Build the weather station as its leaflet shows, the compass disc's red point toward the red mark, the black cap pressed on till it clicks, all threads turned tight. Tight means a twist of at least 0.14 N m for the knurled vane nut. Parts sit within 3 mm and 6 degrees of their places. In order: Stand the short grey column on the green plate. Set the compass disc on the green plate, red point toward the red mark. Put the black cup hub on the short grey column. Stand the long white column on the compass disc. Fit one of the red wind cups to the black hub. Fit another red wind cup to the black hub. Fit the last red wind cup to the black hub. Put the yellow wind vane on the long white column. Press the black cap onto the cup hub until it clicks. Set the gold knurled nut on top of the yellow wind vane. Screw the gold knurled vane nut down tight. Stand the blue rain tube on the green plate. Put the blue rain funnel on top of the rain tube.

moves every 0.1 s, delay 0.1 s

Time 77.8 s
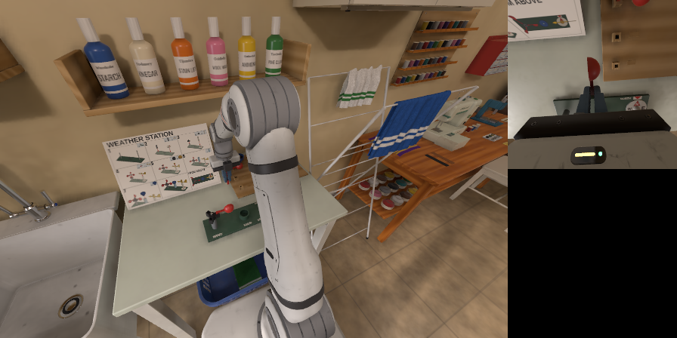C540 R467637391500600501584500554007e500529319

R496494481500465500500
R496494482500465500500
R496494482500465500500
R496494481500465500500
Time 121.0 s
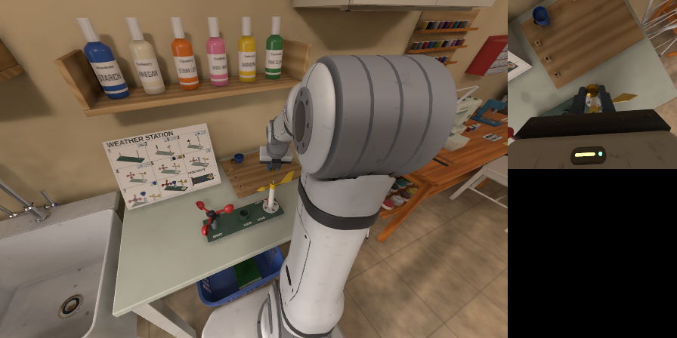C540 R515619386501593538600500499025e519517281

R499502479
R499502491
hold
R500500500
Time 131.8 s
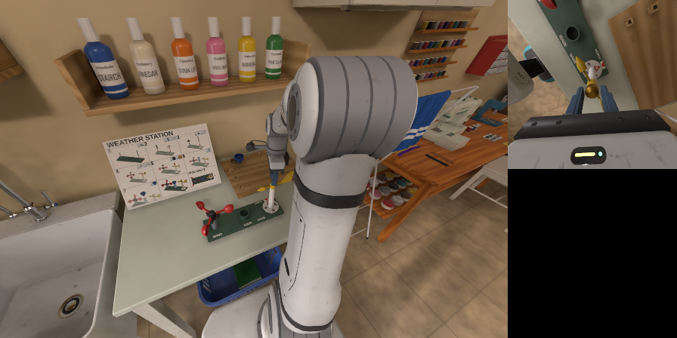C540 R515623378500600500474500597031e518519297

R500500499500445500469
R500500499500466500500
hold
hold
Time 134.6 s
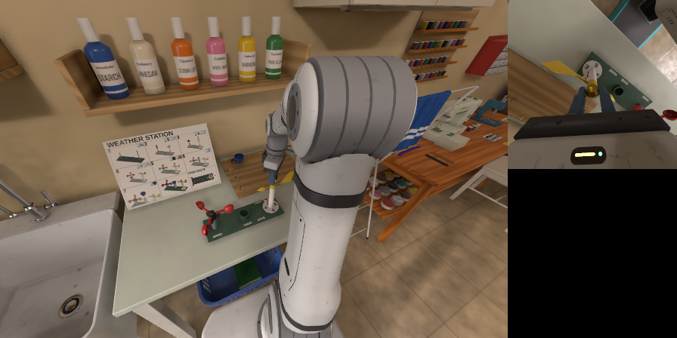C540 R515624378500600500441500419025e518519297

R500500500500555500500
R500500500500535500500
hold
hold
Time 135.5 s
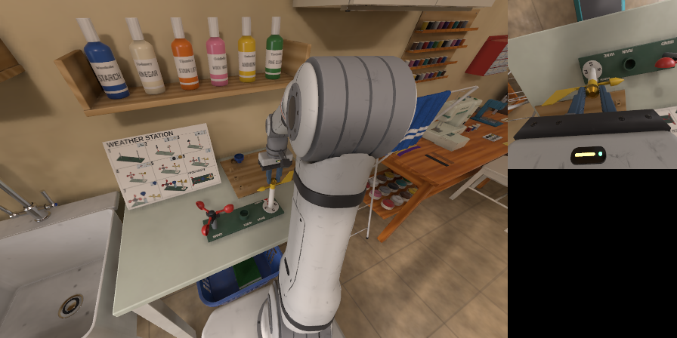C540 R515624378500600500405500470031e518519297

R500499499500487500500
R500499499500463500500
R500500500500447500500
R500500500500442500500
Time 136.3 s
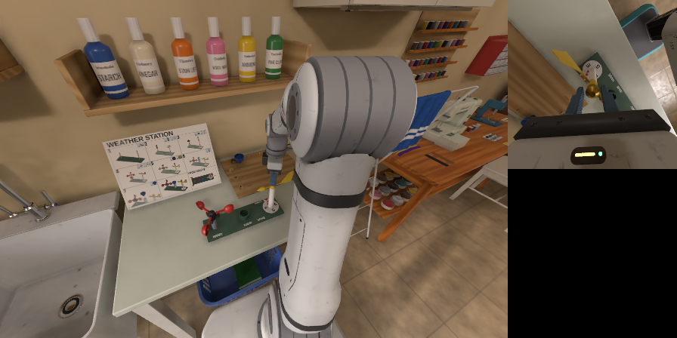C540 R515624378500600500498500400032e518519297

R500500500500442500500
R500500500499442500500
R500500500499441500500
R500500500500441500500
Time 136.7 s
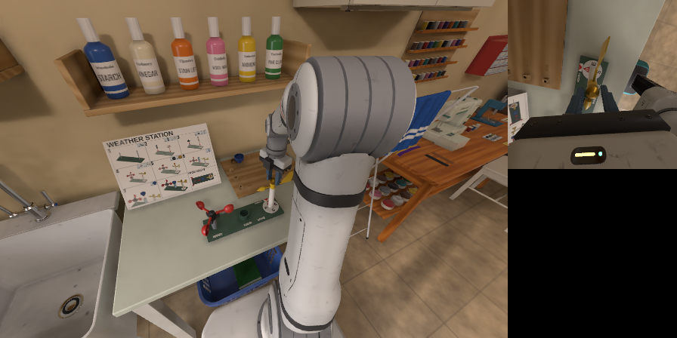C540 R515624378500600500576500435032e518519297

R500499500500442500500
R500499500500442500500
R500500500500441500500
R500500500500441500500
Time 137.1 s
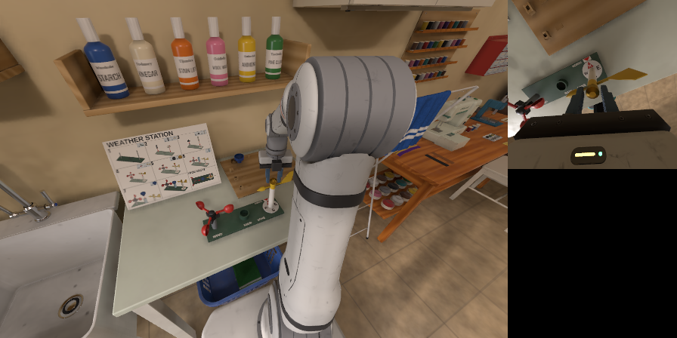C540 R515624378500600500598500518032e518519297

R500500500500442500500
R500500500500442500500
R500500500500441500500
R500500500500441500500
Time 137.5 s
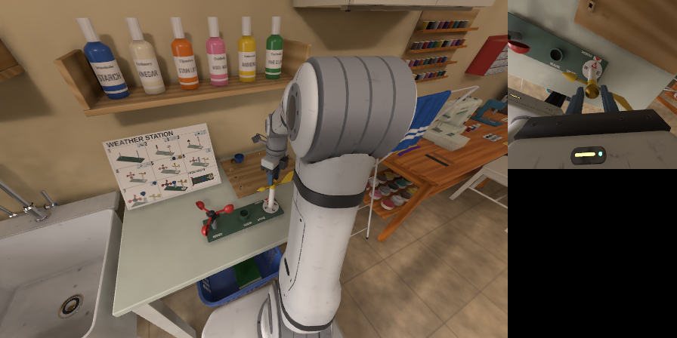C540 R515624378500600500549500587032e518519297

R500500500500442500500
R500500500500442500500
R500499500500442500500
R500499500500441500500
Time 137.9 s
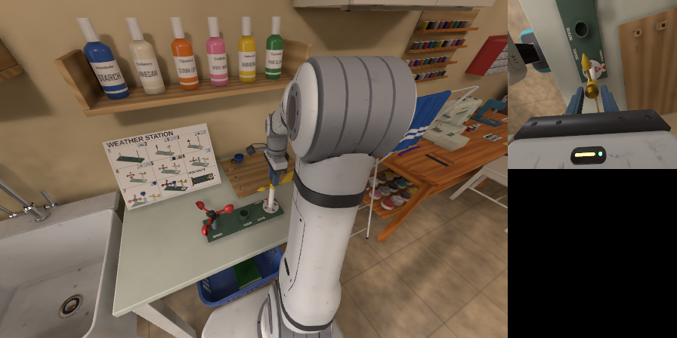C540 R515624378500600500464500593032e518519297

R500500500500454500468
R500500499500478500500
hold
hold
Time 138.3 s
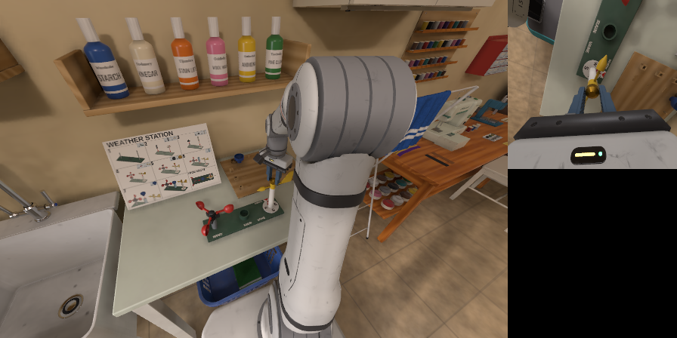C540 R515624378500600500421500562026e518519297

hold
hold
R500500500500514500500
R500500500500537500500
R500500500500553500500
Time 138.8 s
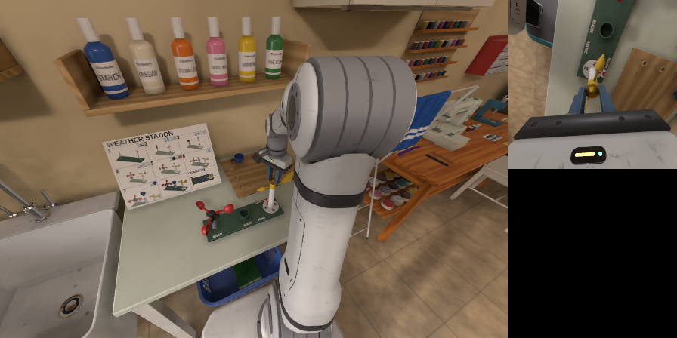C540 R515624378500600500432500574025e518519297

R500500500500558500500
R500500500500558500500
R500500500500558500500
R500500500500559500500
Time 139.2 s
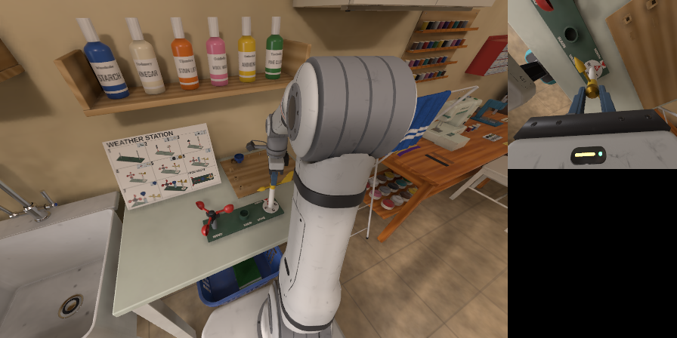C540 R515624378500600500512500599025e518519297

R500500500500559499500
R500500500500558499500
R500500500500558500500
R500500500501559500500
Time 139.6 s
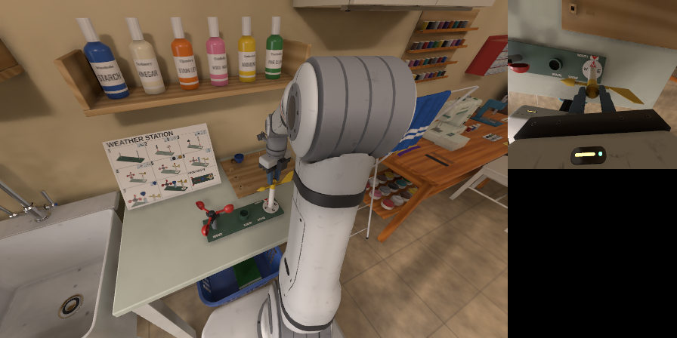C540 R515624378500600500584500554025e518519297

R500500500500559500500
R500500500500558500500
R500500500500558499500
R500500500500559500500
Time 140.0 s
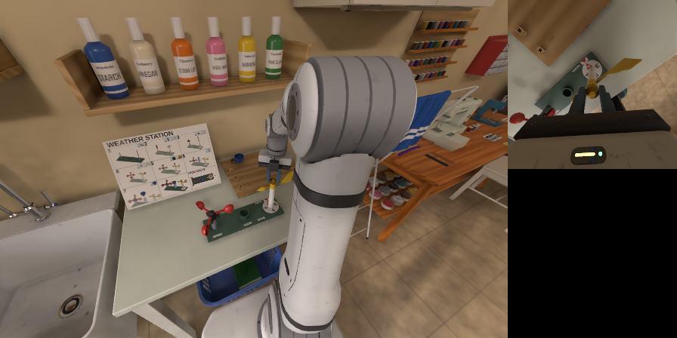C540 R515624378500600500591500459025e518519297

R500500500500559500500
R500500500500559499500
R500500500500558499500
R500500500500558500500
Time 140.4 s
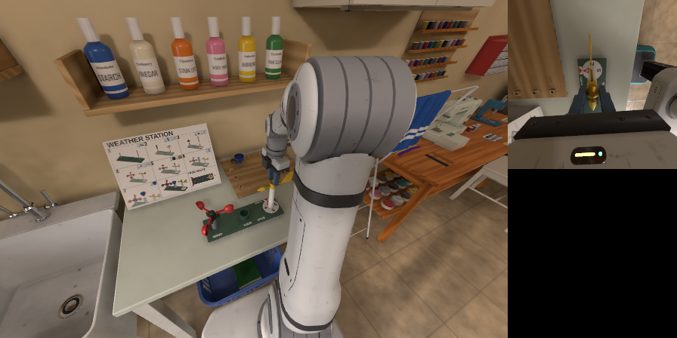C540 R515624378500600500525500403025e518519297

R500500500500559500500
R500500500500559500500
R500500500500558500500
R500500500500558500500
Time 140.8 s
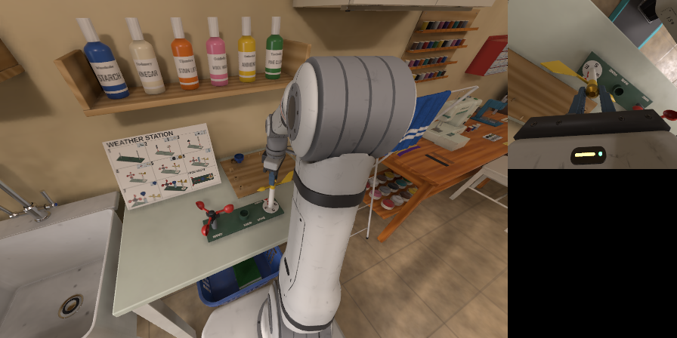C540 R515624378500600500441500419025e518519297

R500500500500559500500
R500500500500546500500
R500500500500522500500
hold
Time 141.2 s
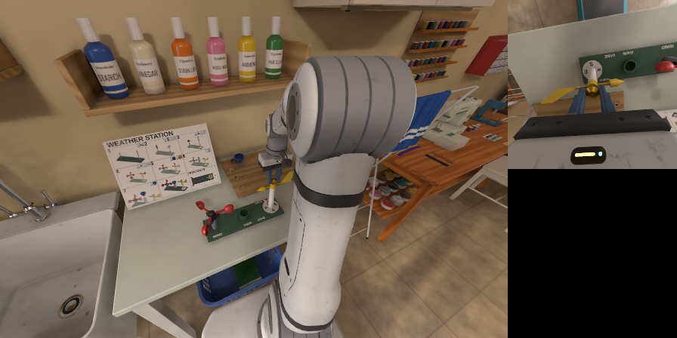C540 R515624378500600500405500468025e518519297

hold
R500500500500500500510
R500500500500500500506
hold
hold
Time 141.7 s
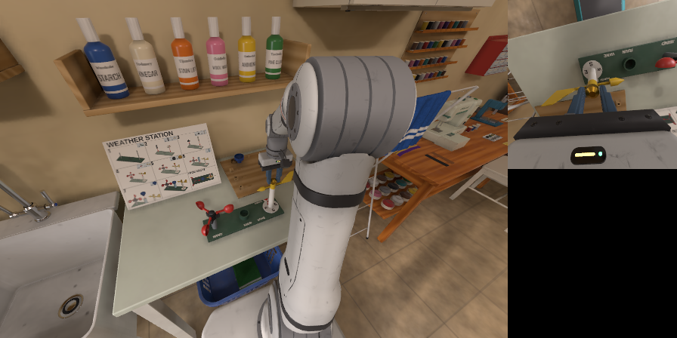C540 R515624378500600500405500470032e518519297

R500500500500496500500
R500500500500476500500
R500499500500454500500
R500499500500443500500
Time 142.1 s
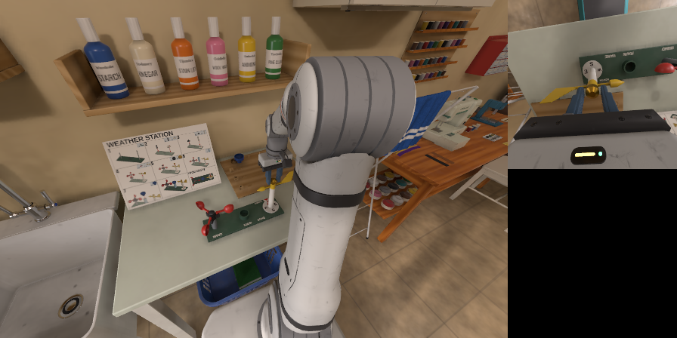C540 R515624378500600500415500447031e518519297

R500500500500441500500
R500500500500441500500
R500500500500442500500
R500500500500442500500
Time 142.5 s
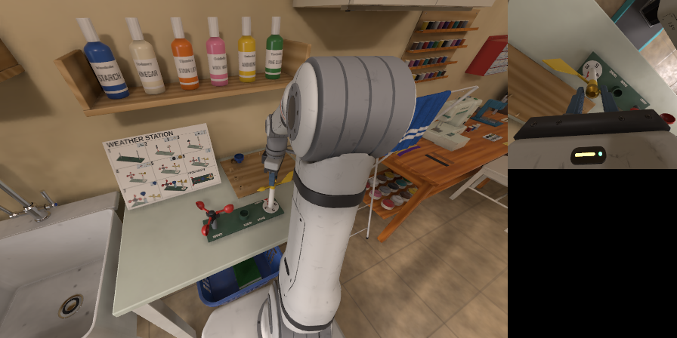C540 R515624378500600500476500403031e518519297

R500500500500441500500
R500500500499441500500
R500500500499442500500
R500500500500442500500
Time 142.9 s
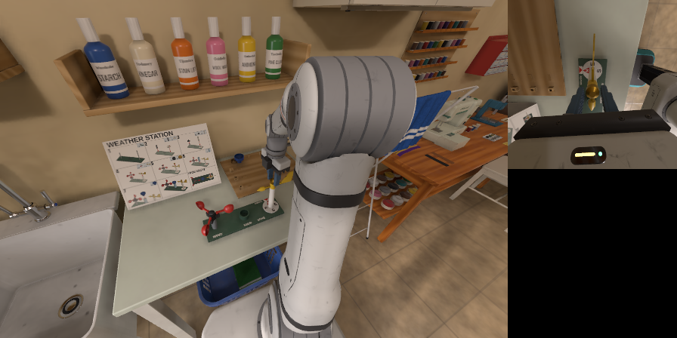C540 R515624378500600500560500420031e518519297

R500499500500442500500
R500499500500441500500
R500500500500441500500
R500500500500442500500
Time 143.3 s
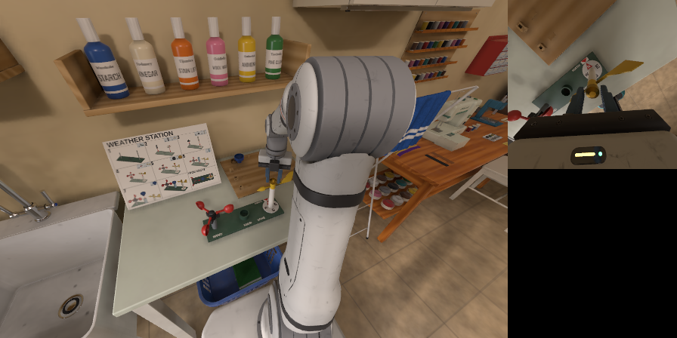C540 R515624378500600500600500496031e518519297

R500500500500442500500
R500500500500441500500
R500500500500441500500
R500500500500442500500
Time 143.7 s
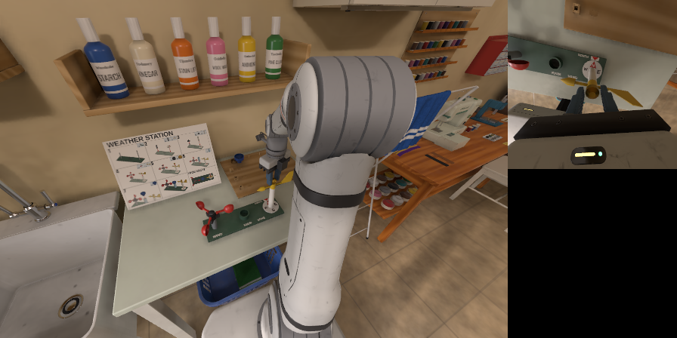C540 R515624378500600500567500575031e518519297

R501500500500442500500
R501500500500441500500
R500499500500441500500
R500499500500442500500
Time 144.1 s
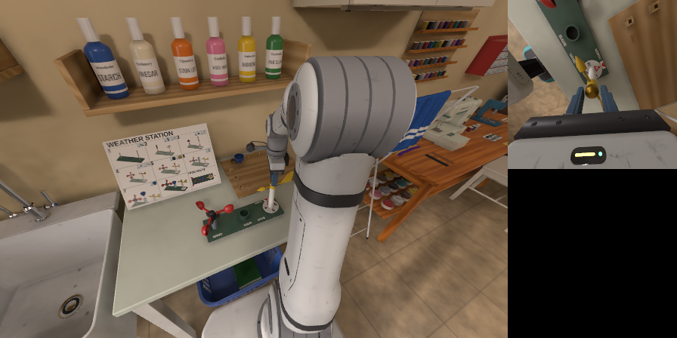C540 R515624378500600500485500599031e518519297

R500500500500446500469
R500500500500466500500
R500500500500488500500
hold
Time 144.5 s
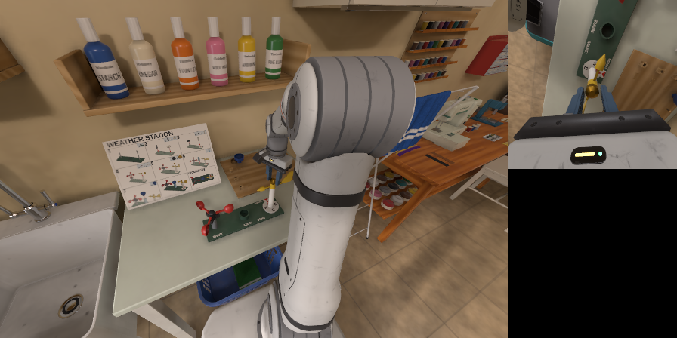C540 R515624378500600500423500563027e518519297

hold
hold
R500500500500504500500
R500500500500524500500
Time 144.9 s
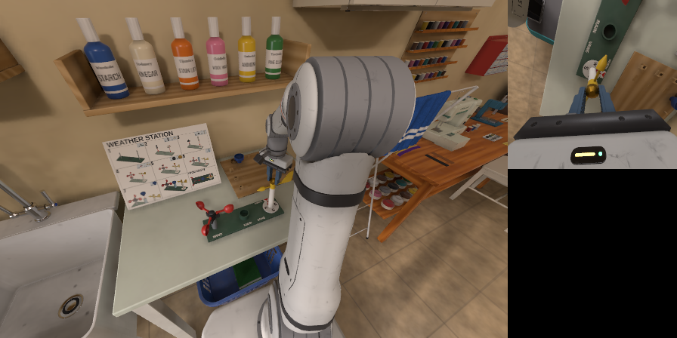C540 R515624378500600500422500563024e518519297

R500500500500546500500
R500500500500557500500
R499500500500559499500
R499500500500559499500
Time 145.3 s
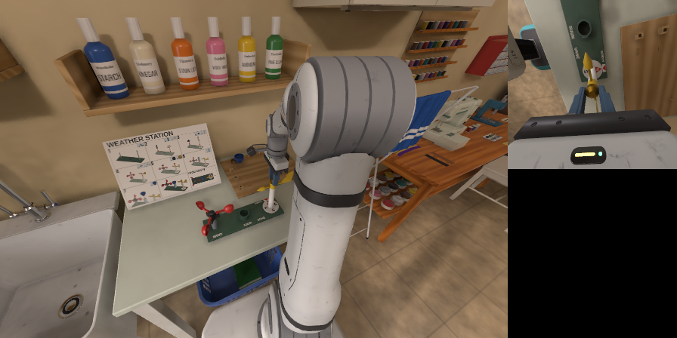C540 R515624378500600500479500598024e518519297

R499500500500558500500
R499500500500558500500
R499500501500559500500
R499500501501559500500
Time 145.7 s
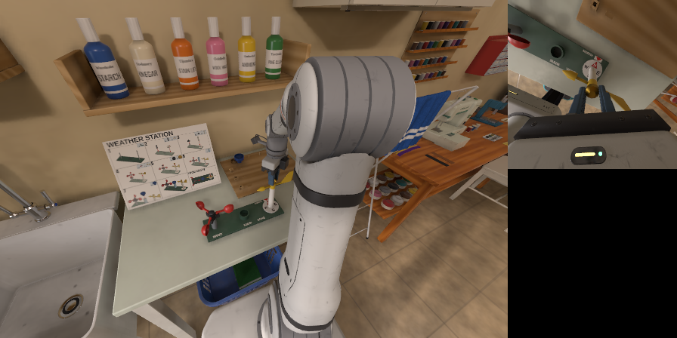C540 R515624378500600500562500578024e518519297

R500500501501558500500
R500500501500558500500
R500500501500559500500
R500500501501559500500
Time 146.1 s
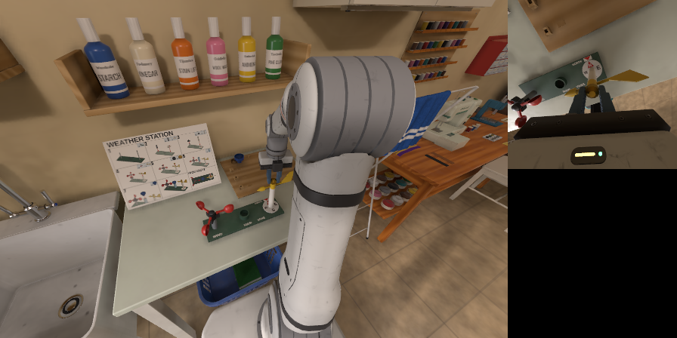C540 R515624378500600499600500501024e518519297

R500500501501558499500
R500500501500558500500
R500500501500559500500
R500500501500559499500
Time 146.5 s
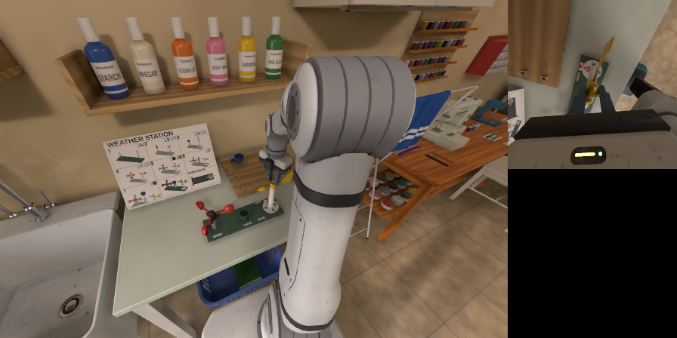C540 R515624378500600500564500423024e518519297

R501500501500558500500
R501500501500558500500
R501500500500559499500
R501500500500559499500
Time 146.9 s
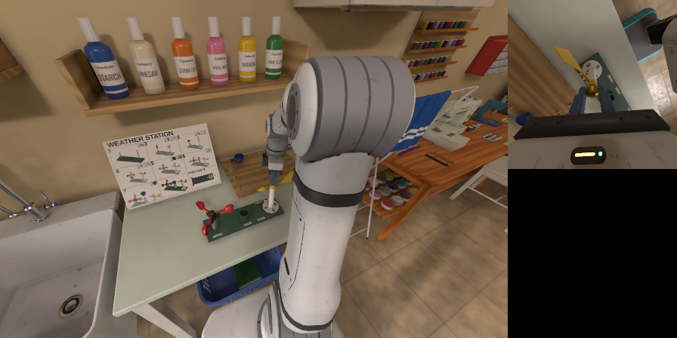C540 R515624378500600500482500402024e519519297

R501500500500559500500
R500500500500558500500
R500500500500554499500
R500500500500534500500
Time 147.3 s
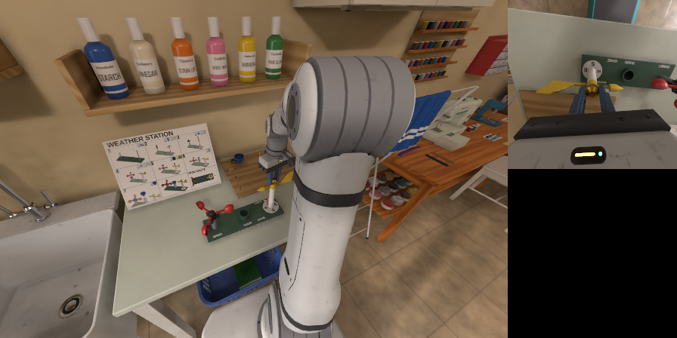C540 R515624378500600500413500451024e518519297

R500500500500512500500
hold
hold
R500500500500500500510
R500500500500500500507
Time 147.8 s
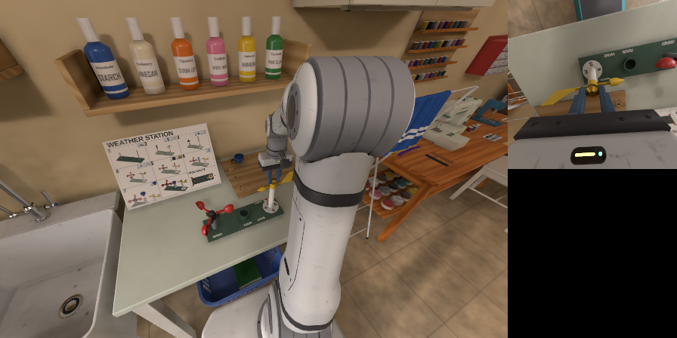C540 R515624378500600500405500470024e518519297

hold
hold
R500500500500496500500
R500500500500476500500
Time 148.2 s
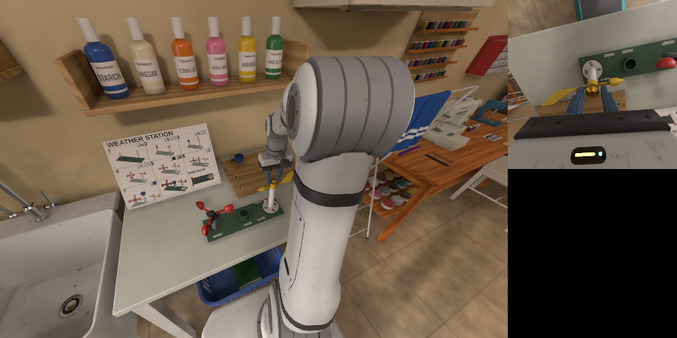C540 R515624378500600500405500469031e518519297

R500500500500454500500
R500499500500443500500
R500499500500441500500
R500500500500442500500
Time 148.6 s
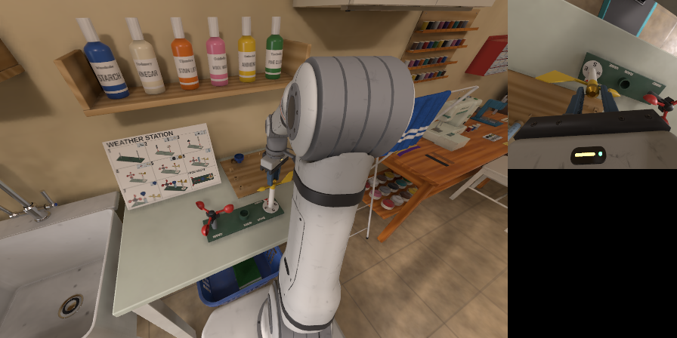C540 R515624378500600500446500416031e518519297

R500500500500442500500
R500500500500441500500
R500500499500441500500
R500500499499442500500
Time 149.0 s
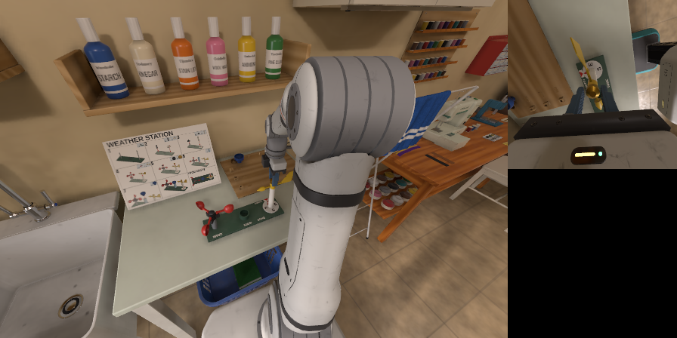C540 R515624378500600500531500405031e518519297

R500500500499442500500
R500500501500441500500
R500500500500441500500
R500499499500442500500
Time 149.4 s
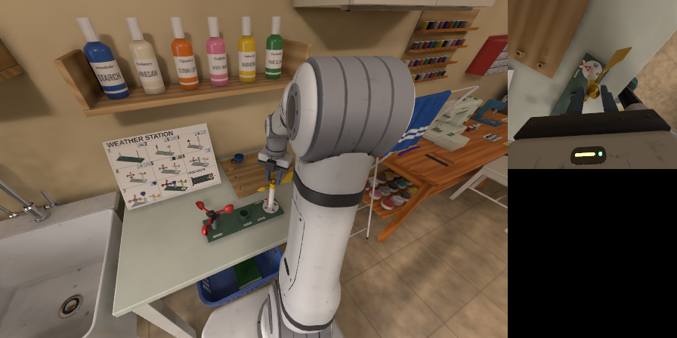C540 R515624378500600500593500464031e518519297

R500500500500442500500
R501500500500442500500
R501500500499441500500
R500500500499441500500
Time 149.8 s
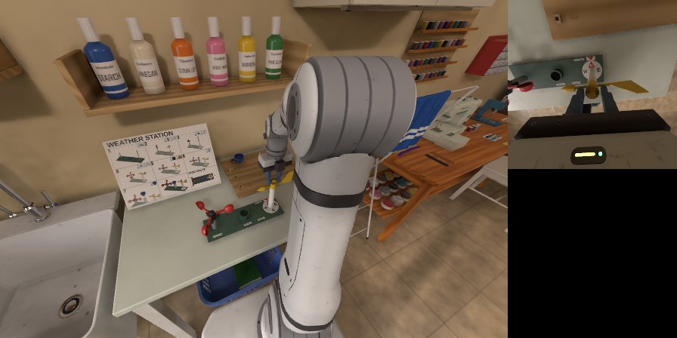C540 R515624378500600500587500549031e518519297

R500500500500442500500
R500499500500442500500
R500499500500441500500
R500500500500441500500
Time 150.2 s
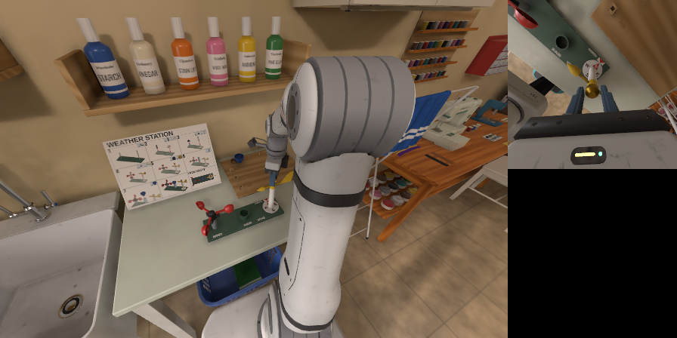C540 R515624378500600500507500600031e518519297

R500500500500442500500
R500500500500442500500
R500500500500445500493
R500500500500466500500
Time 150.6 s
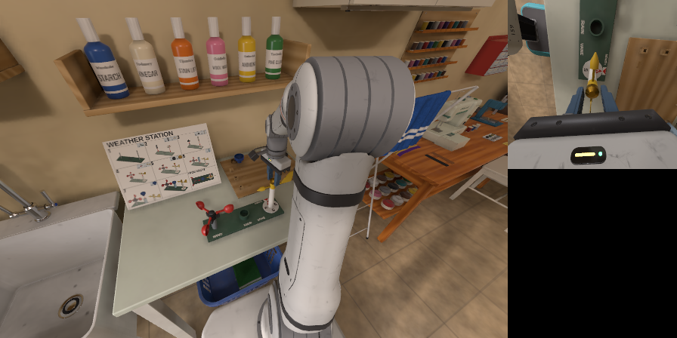C540 R515624378500600500436500577031e518519297

R500500500500488500500
hold
R500500500500500500493
hold
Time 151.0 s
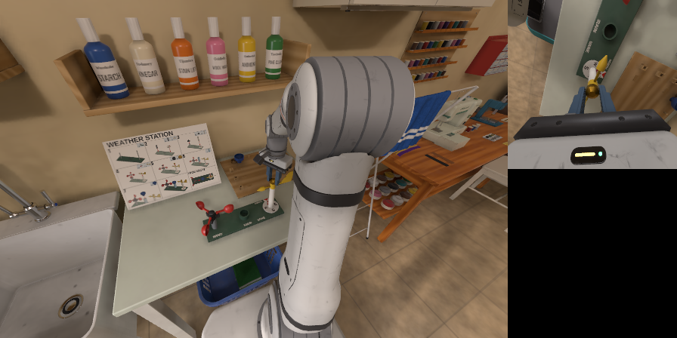C540 R515624378500600500421501562025e518519297

R500500500500505500493
R500500500500525500504
R500500500500546500500
R500500500500556500500
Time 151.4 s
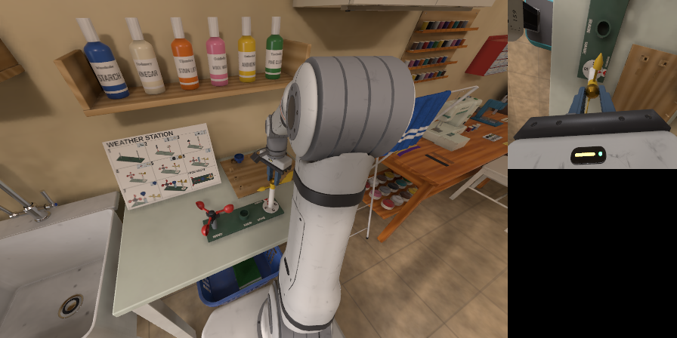C540 R515624378500600500449500586025e518519297

R500500500501559500500
R500500500501559500500
R500500500500558500500
R500500500500558500500
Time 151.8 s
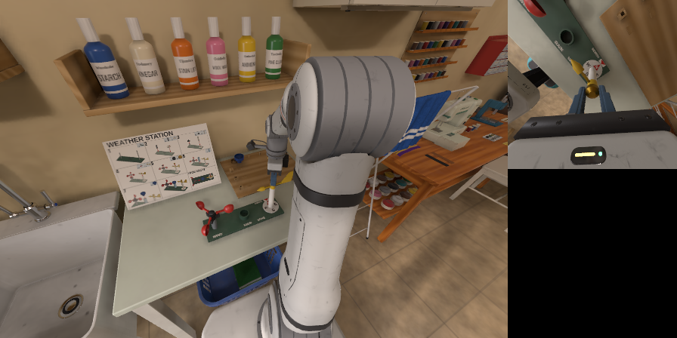C540 R515624378500600500533500594025e518519297

R500500500500559500500
R500500501500559500500
R500500501500559500500
R500500501501559500500
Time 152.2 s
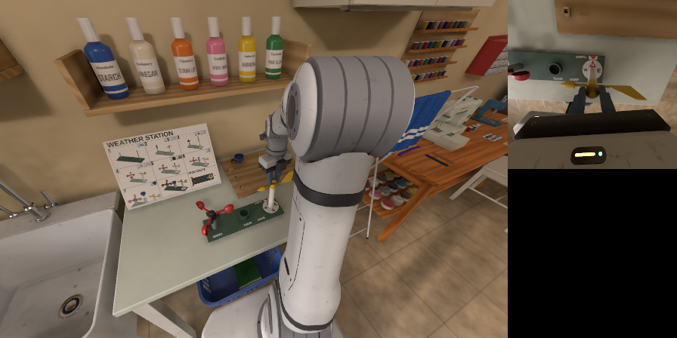C540 R515624378500600500590500544025e518519297

R500500501501558499500
R500500501500558500500
R500500501500559500500
R500500501500559500500
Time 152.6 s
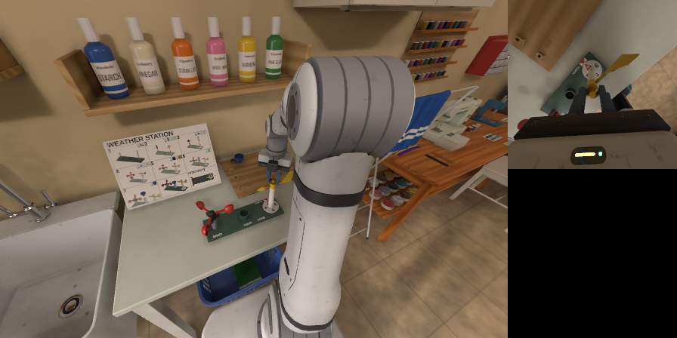C540 R515624378500600500591500458025e518519297

R500500501500558500500
R500500501500558499500
R500500500500559499500
R500500500500559500500
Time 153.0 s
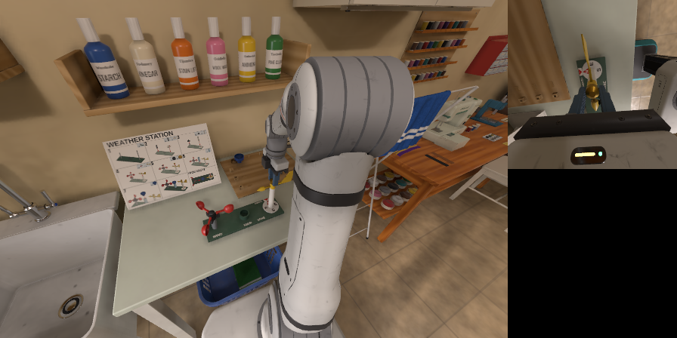C540 R515624378501600499515499401025e518519297

R500500500501559500500
R500500500500560500504
R500500500500560500500
R500500500500559500500
